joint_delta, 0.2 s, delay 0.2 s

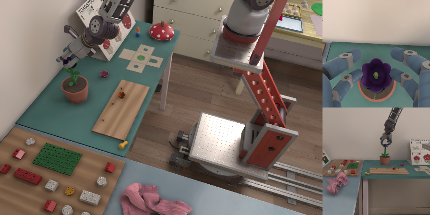R joints -36 56 93 70 -23 45, 802 373 231, 70 6 -71, 9 -100 0, 42, tips 18 -29 147, 18 29 147, -18 29 147, -18 -30 148. Torso joints 601. Camera 236 1086 938, 13 -64 -76, -95 -29 8

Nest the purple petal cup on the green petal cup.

R500504499491499509501t500500500i500500500m500499500r500502499
